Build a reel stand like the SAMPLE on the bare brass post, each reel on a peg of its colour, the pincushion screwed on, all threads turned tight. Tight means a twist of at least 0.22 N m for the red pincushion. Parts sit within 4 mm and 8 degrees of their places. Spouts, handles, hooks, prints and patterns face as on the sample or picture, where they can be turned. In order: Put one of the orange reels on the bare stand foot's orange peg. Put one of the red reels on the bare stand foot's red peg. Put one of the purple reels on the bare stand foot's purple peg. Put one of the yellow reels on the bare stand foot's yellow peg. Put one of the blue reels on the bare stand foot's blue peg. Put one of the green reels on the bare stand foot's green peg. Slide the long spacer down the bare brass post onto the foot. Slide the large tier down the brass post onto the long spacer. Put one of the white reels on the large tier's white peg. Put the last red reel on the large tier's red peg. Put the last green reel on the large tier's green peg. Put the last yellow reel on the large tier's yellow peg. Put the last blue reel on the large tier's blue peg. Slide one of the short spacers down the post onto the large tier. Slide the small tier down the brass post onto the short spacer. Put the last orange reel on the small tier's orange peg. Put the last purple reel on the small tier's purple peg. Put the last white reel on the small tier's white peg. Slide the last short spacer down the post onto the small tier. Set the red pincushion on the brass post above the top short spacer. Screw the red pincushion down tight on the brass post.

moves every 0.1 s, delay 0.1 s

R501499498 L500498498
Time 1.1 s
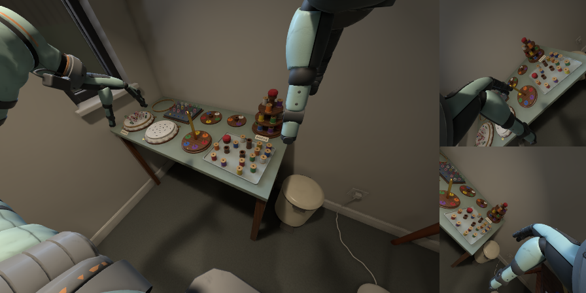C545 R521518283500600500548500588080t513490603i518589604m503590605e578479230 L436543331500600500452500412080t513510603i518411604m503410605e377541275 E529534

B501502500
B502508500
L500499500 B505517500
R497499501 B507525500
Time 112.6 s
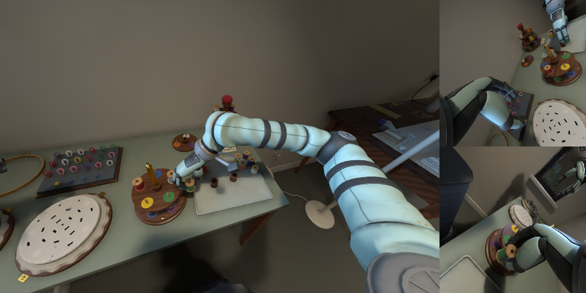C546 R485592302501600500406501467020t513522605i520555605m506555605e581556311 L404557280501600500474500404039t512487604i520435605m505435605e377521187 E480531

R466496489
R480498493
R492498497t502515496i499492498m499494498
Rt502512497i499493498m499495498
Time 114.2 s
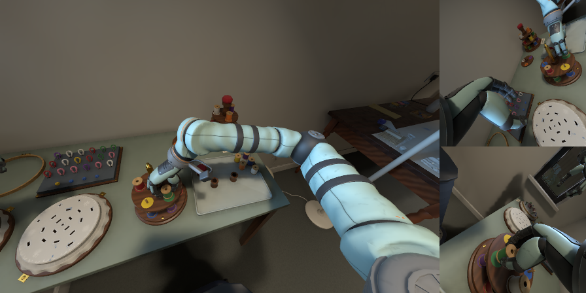C546 R472595298499600499406499466019t513522605i520555606m505555605e566560314 L404557280501600500474500404039t512487604i520435605m505435605e377521187 E480531

R502505500t501512497i499493498m500495498
R501505500t500504499i500498499m500498499
R501504499t500499500i500501500m500501500
Rt500499500i500501500m500501500
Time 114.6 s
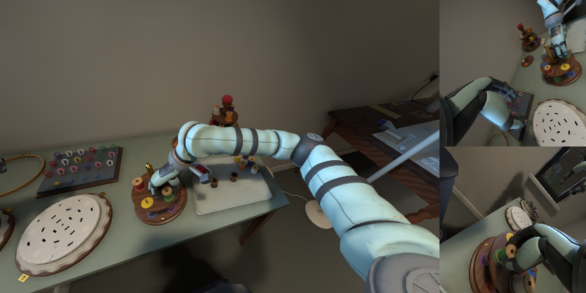C546 R472598298499600499406499466021t513521605i521556606m505555605e566561313 L404557280501600500474500404039t512487604i520435605m505435605e377521187 E480531

R501499499t500499500i500502500m500502500
Rt500498500i500502500m500503500
Rt500495500i500507500m500506500
Rt500492500i499509500m500508500
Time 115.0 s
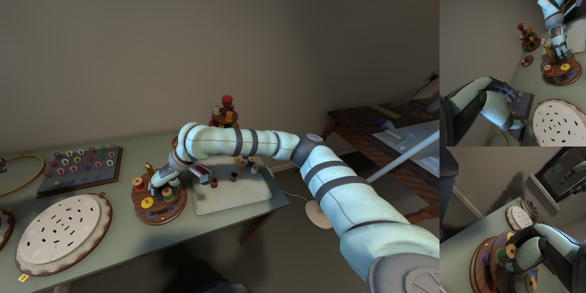C546 R472598298499600499406499466026t513519605i521558606m505558605e566561313 L404557280501600500474500404039t512487604i520435605m505435605e377521187 E480531

Rt500494500i499507500
Rm501503500
R502499500
Ri500500499
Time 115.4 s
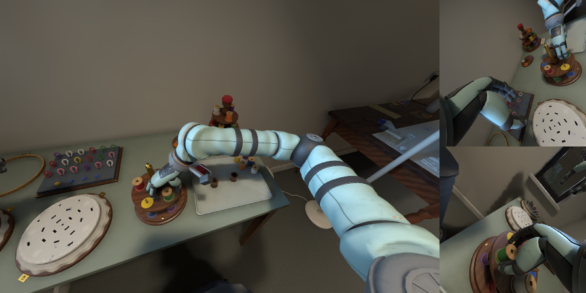C546 R472598298499600499406499466040t513513605i520566606m505565605e566561313 L404557280501600500474500404039t512487604i520435605m505435605e377521187 E480531

Ri500499500
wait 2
R501493499500501500500
R502487499500502500500
R506480499500504500500
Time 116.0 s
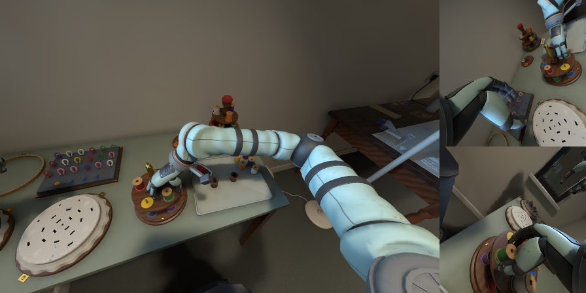C546 R472597298499600499406499467040t513513605i520565606m506565605e566560313 L404557280501600500474500404039t512487604i520435605m505435605e377521187 E480531

R511475501500506500500
R521480509500509500500
R531490518500510500500
R538499526500511500500
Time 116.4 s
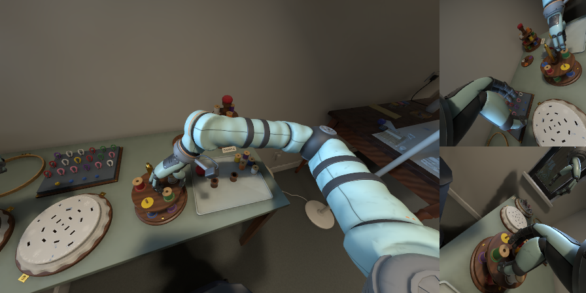C546 R477589300499600500403499476040t513513605i520565606m506565605e572554314 L404557280501600500474500404039t512487604i520435605m505435605e378521187 E480531

R541505532500511500500
R540509535500511500500
R538511537500511499500
R538512537500511499500
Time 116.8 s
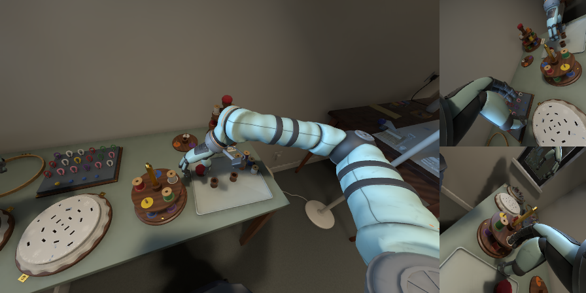C546 R494591314499600500400499492040t513513605i520565606m506565605e589553308 L404557280501600500474500404039t512487604i520435605m505435605e377521187 E480531

R537513537500511500500
R536514537501511500500
R536514537501511499500
R536515537500511499500
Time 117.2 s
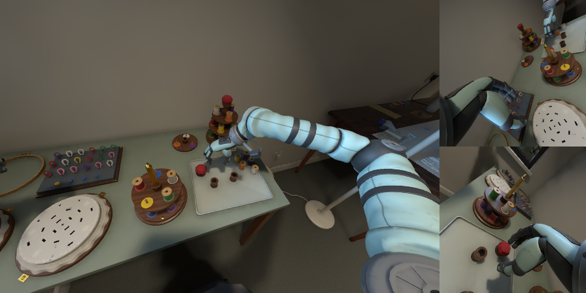C546 R512598333499600500401499512040t513513605i520565606m506565605e603554301 L404557280501600500474500404039t512487604i520435605m505435605e377521187 E480531

R535516537500511500500
R534518535501509500500
R531518531501507500500
R522513521501505499500
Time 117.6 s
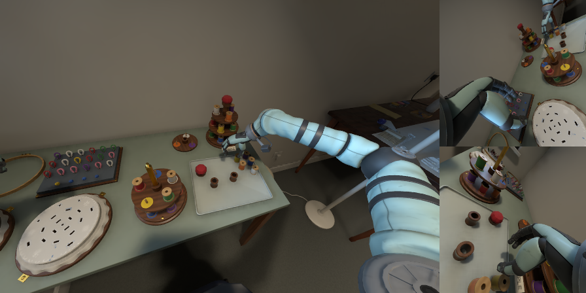C546 R527606349499600499403499526040t513513605i520565606m506565605e606557298 L404557280501600500474500404039t512487604i520435605m505435605e377521187 E480531

R511508511501504499500
R504503504
hold
R500498499500500500500
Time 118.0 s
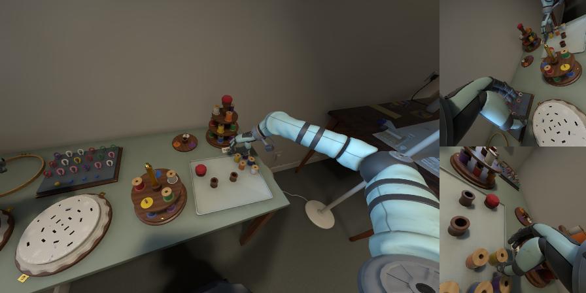C546 R532610354500600500405500531040t513513605i520565606m506565605e606558297 L404557280501600500474500404039t512487604i520435605m505435605e377521187 E480531

hold
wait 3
R499498498
hold
hold
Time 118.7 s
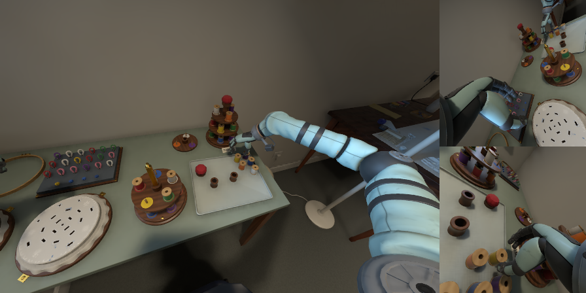C546 R532610354500600500405500530040t513513605i520565606m506565605e606558297 L404557280501600500474500404039t512487604i520435605m505435605e377521187 E480531

hold
R500505499
R500511499t500503500i500496500m500497500
R500512498t500506500i500494500m500495500
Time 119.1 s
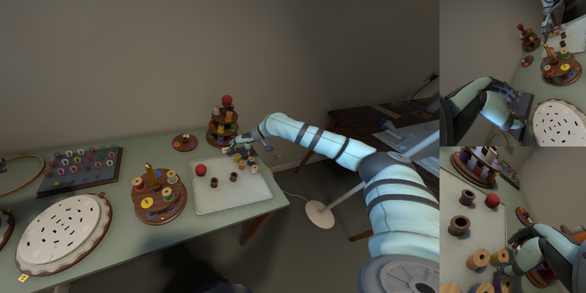C546 R531612354500600500405500531039t513513605i520565606m506565605e606558298 L404557280501600500474500404039t512487604i520435605m505435605e377521187 E480531

R500512498i500494500m500495500
R500509499t500505500i500494500m500495500
R500505499t500505500i500494500m500495500
Rt500505500i500494500m500495500
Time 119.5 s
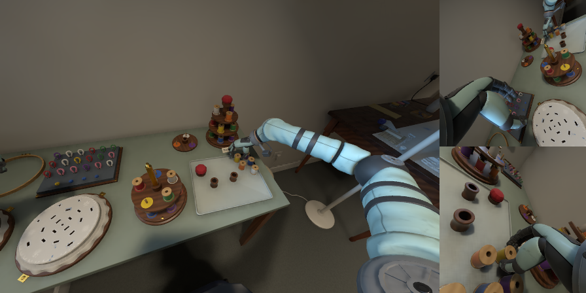C546 R531617354500600500405500531026t513519605i520557606m505559605e605561297 L404557280501600500474500404039t512487604i520435605m505435605e377521187 E480531

R501499499t500505500i500493500m500495500
R501499499t500500499i500499500m500494500
Rt500506499i500496499m500498499
Rt501513497i499494498m500497498
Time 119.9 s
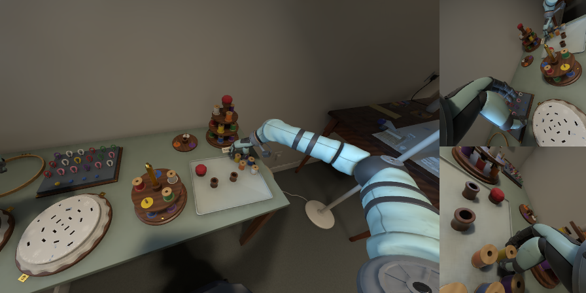C546 R531617354500600500405500531022t513519605i520554606m506554606e605562297 L404557280501600500474500404039t512487604i520435605m505435605e377521187 E480531

Rt501518495i499492497m500496497
Rm499495497
Rt502516496i498490497m499493498
R500496499t503516496
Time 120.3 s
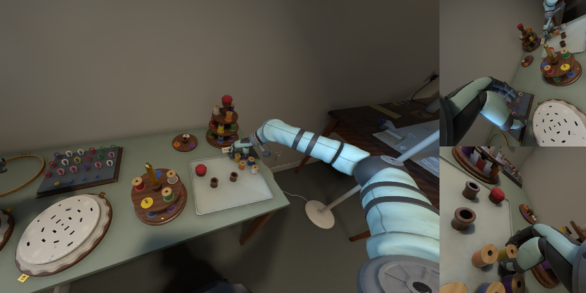C546 R531617354500600500405500531019t512522604i521554606m505555605e605562297 L404557280501600500474500404039t512487604i520435605m505435605e377521187 E480531

R499491498m500493498
R495483493500499500500t503517495
R488475486
R480471478500498500500t502518495i498489496m500493497
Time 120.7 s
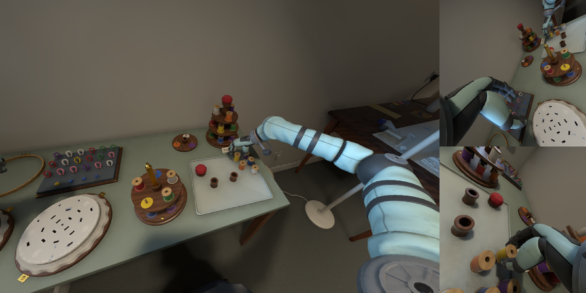C546 R530612352500600500405500530019t513522605i520554606m505554605e605560297 L404557280501600500474500404039t512487604i520435605m505435605e377521187 E480531

R473471469500497500500
R469473465500497500500
R467476463500496500500e491489508
R466478462500496500500
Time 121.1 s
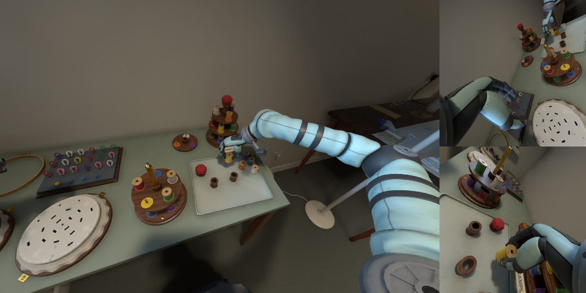C546 R515600336500600501403500525019t513522605i520554606m505554605e604553300 L404557280501600500474500404039t512487604i520435605m505435605e377521187 E480531

R466480461499495500500
R466481461499494501500
R465482461499494501500
R465483462500495500500
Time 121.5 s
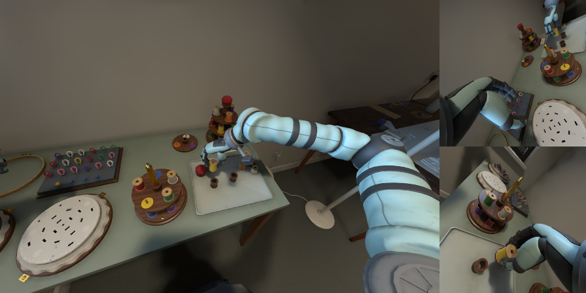C545 R500592319500600500402500517019t513522605i520554606m505554605e596551305 L404558280501600500474500404039t512487604i520435605m505435605e377521187 E480531

R464484461500495500500
R463485462499495501500
R462487464499495501500
R459491466500496500500
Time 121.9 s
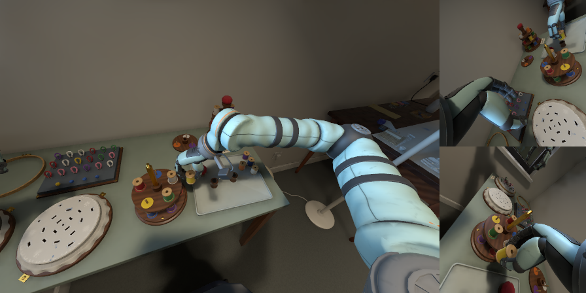C545 R486587305500600500401500511019t513522605i520554606m505554605e584550311 L404558280501600500474500404039t512487604i520435605m505435605e377521187 E480531

R456495470500497500500
R455502477500497501500
R455511487500498501500
R464514495500499501500
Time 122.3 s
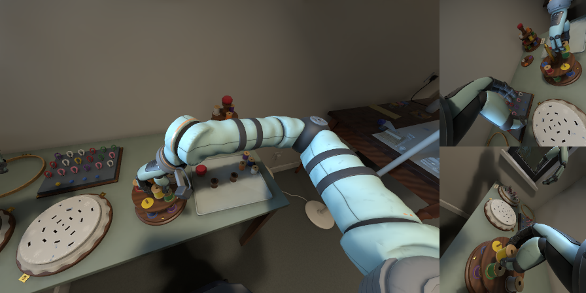C545 R466587293501600500400501506019t513522605i520554606m505554605e562550315 L404558280501600500474500404039t512487604i520435605m505435605e377521187 E480531

R479511499500499501500
R492506501
R499502501
hold
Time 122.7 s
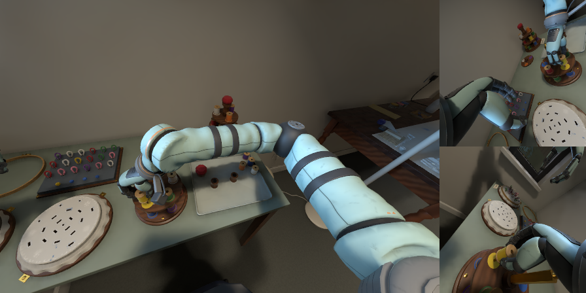C545 R457591293500600500400500505019t513522605i520554606m505554605e551554314 L404558280501600500474500404039t512487604i520435605m505435605e377521187 E480531

hold
hold
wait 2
R502498500
hold
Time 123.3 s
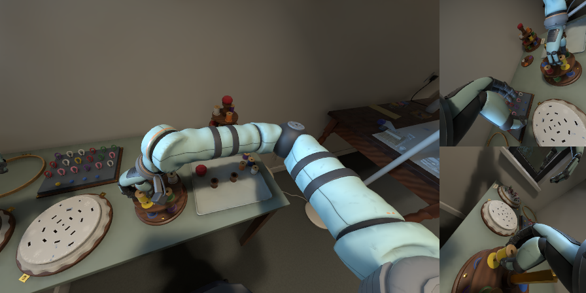C545 R457591293500600500400500505019t513522605i520554606m505554605e551554314 L404558280501600500474500404039t512487604i520435605m505435605e377521187 E480531

R502499500
hold
hold
R501499499
R501501498
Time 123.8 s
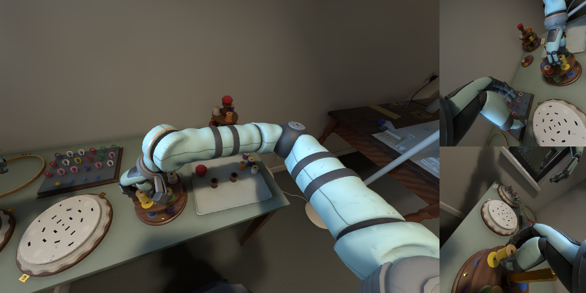C545 R457591293500600500400500505019t513522605i520554606m505554605e551554314 L404558280501600500474500404039t512487604i520435605m505435605e377521187 E480531

R502502498
R502503499
R501504500
R501504500
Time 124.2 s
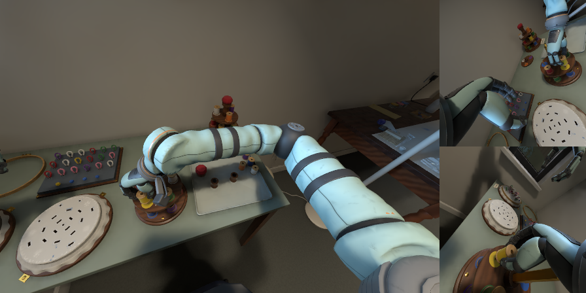C545 R458593293500600500400500505019t513522605i520554606m505554605e551555314 L404558280501600500474500404039t512487604i520435605m505435605e377521187 E480531

R501504499
R501504499
R501504499
R501504499t501517495i499489497m500494498
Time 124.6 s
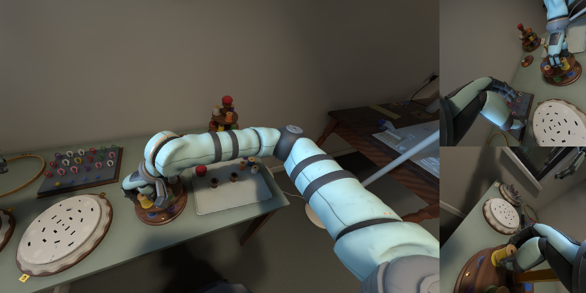C545 R457596293500600500400500505019t513522605i520554606m505554605e551557314 L404558280501600500474500404039t512487604i520435605m505435605e377521187 E480531

R501504500t500508498i499495499m500497499
R501504500t501500500i499500500m499500500
R501503499t500499500i499501500m500501500
Rt500499500i500502500m500502500
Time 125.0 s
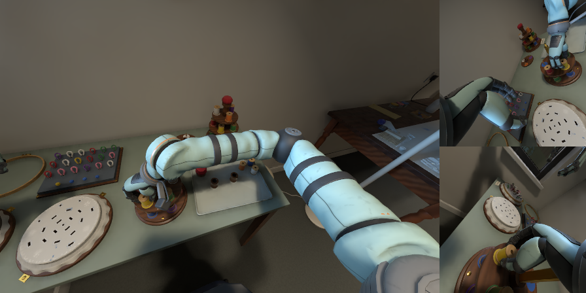C545 R457598293500600500400500505021t512521605i520555606m505554605e551559314 L404558280501600500474500404039t512487604i520435605m505435605e377521187 E480531

Rt500498500i500502500m500502500
Rt500497500i500503500m500503500
Rt500492500i500509500m500509500
Rt500494500
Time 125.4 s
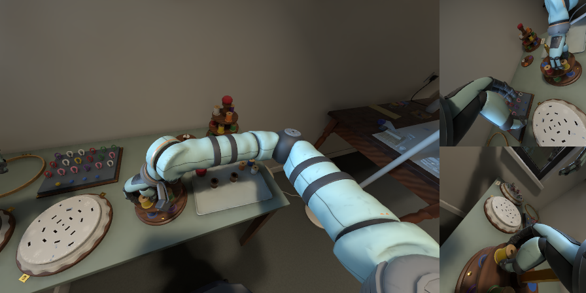C545 R457598293500600500400500505026t513518605i520557606m505557605e551559314 L404558280501600500474500404039t512487604i520435605m505435605e377521187 E480531

hold
Rt500499500i500502499
R502498499
R502494499
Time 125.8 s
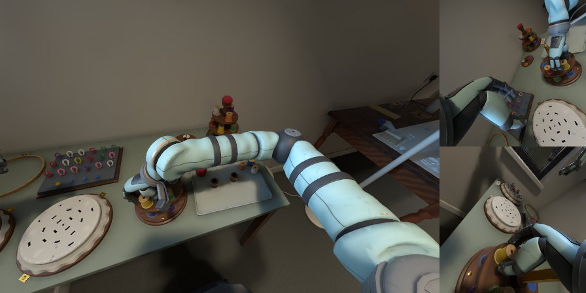C545 R458598293500600500400500505040t512513605i520565605m505565605e551559314 L404558280501600500474500404039t512487604i520435605m505435605e377521187 E480531

R502489499
R506479499
R513469500
R524468502500501500500
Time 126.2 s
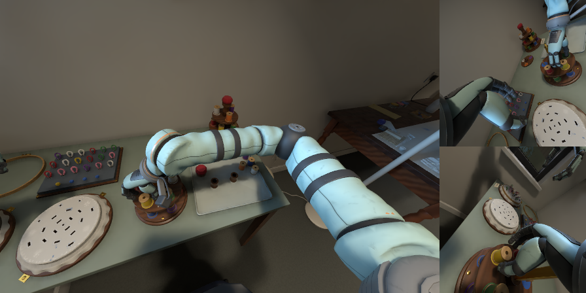C545 R459592293500600500400500505040t512512605i520566605m505565605e552555314 L404558280501600500474500404039t512487604i520435605m505435605e377521187 E480531

R535472505
R544482511500501500500
R549494517500501500500
R550504521500502500500e553505489
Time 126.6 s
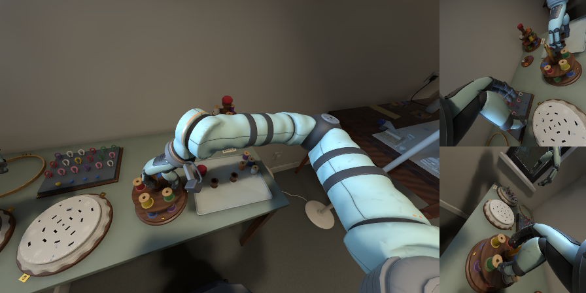C545 R475583297499600500400499507040t512512605i520566605m505565605e567547315 L404558280501600500474500404039t512487604i520435605m505435605e377521187 E480531

R548509524500502499500e551508486
R546513527500502499500e548506482
R544515528500503500500
R544516529500503500500
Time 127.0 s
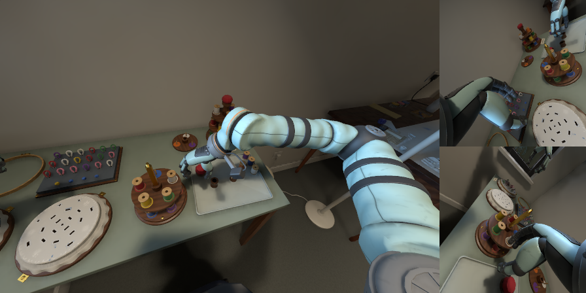C546 R498588310499600500401499511040t512512605i520566605m505565605e595549306 L404557280501600500474500404039t512487604i520435605m505435605e377521187 E480531

R543517530500503499500
R541517531
R540516531500502499500
R540516531500502499500
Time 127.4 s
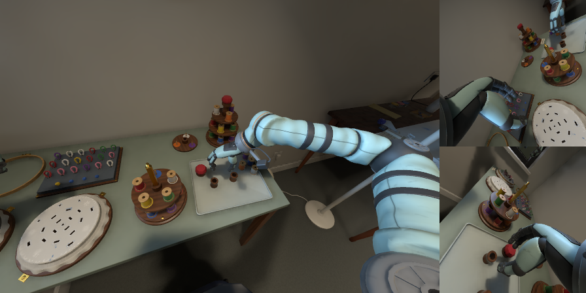C546 R516596324500600500401500514040t512512605i520566605m505565605e608549297 L404557280501600500474500404039t512487604i520435605m505435605e377521187 E480531

R540516532501502500500
R539516533501502500500
R539516533
R538516532500501499500
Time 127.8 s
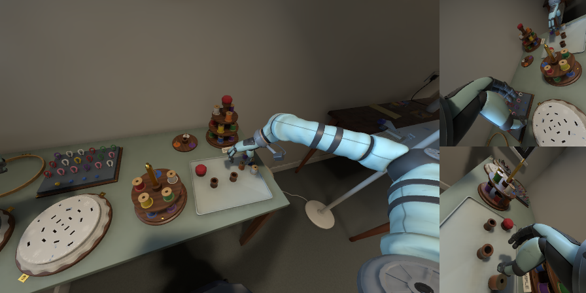C546 R533604339499600500401499517040t512512605i520566605m505565605e613550292 L404557280501600500474500404039t512487604i520435605m505435605e377521187 E480531

R536514530
R528510523
R517506515
R508503507
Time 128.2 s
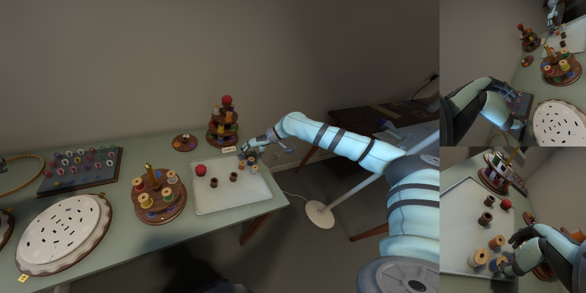C546 R545609349499600499401499517040t512512605i520566605m505565605e613553291 L404557280501600500474500404039t512487604i520435605m505435605e377521187 E480531

R503500501
hold
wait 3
R499498499
hold
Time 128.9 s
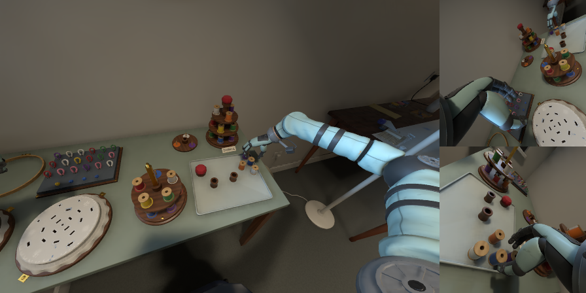C546 R546609350500600500401500517040t512512605i520566605m505565605e613554291 L404557280501600500474500404039t512487604i520435605m505435605e377521187 E480531

R499499498
hold
hold
R501504499500501500500
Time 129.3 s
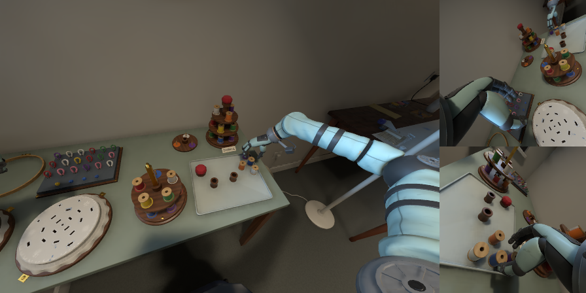C546 R546609350500600500401500517040t512512605i520566605m505565605e613554291 L404557280501600500474500404039t512487604i520435605m505435605e377521187 E480531

R501511499t500504500i500498500m501497500
R501513499t500506500i500495500m501495500
R501512499t500506500m500495500
R500509499501500500500t500505500i500496500m500495500
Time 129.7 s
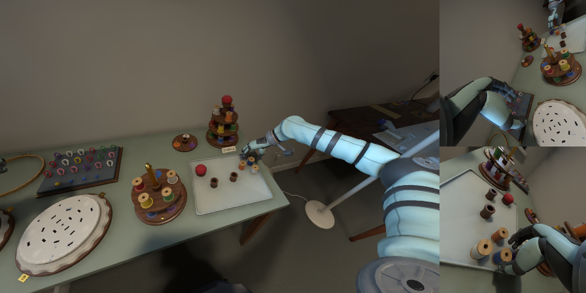C546 R546614350500600500402500518035t512515605i520563605m506563605e613556291 L404557280501600500474500404039t512487604i520435605m505435605e377521187 E480531

R500505499t500505500i500496500m500495500
R500502499t500505500i500496500m500495500
Rt500505500i500496500m500495500
Rt500500499i500496501m500499500
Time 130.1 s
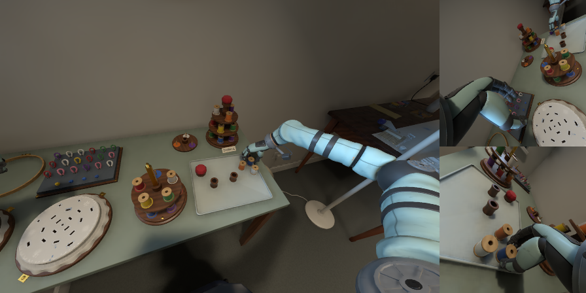C546 R546617350500600500402500518023t513521605i520558605m505556606e613558291 L404557280501600500474500404039t512487604i520435605m505435605e377521187 E480531

Rt500502499i501500500m500499499
Rt501508498i500498499m500496498
Rt501515496i499496498m500493497
Rt502518495i499493498m499492497
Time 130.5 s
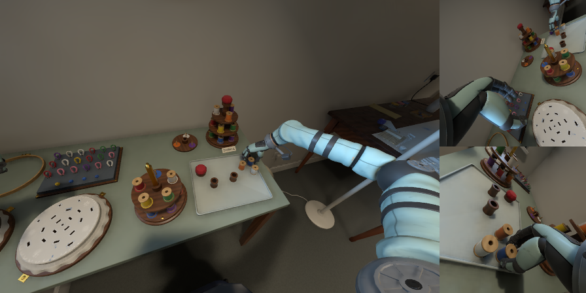C546 R546617350500600500402500518021t513522604i520557605m506555605e613558291 L404557280501600500474500404039t512487604i520435605m505435605e377521187 E480531

R500494499m499492497
R500488499i499492498
R497476497500499500500t501515496
R491466494500498500500
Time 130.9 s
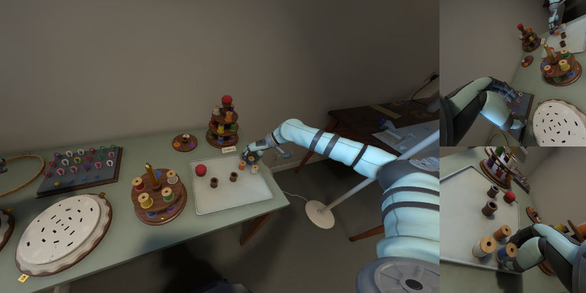C546 R546614350500600500402500518019t513524604i520557605m505555605e613555291 L404557280501600500474500404039t512487604i520435605m505435605e377521187 E480531

R479465491500498500500
R467469488500497500500
R459475486500497500500
R453481484500496500500e479499519
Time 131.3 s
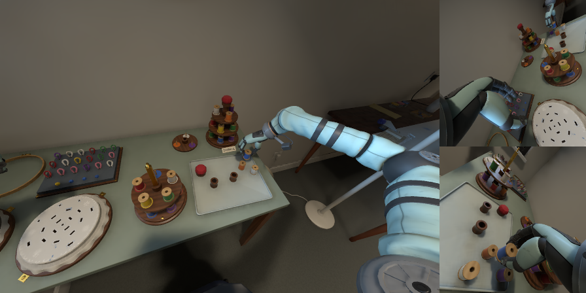C546 R535600346500600501401500514019t513524604i520557605m505555605e610551295 L404557280501600500474500404039t512487604i520435605m505435605e377521187 E480531

R451486484500495501500e474503521
R450489484499495501500e471505521
R450491483500495501500
R449492483500495500500
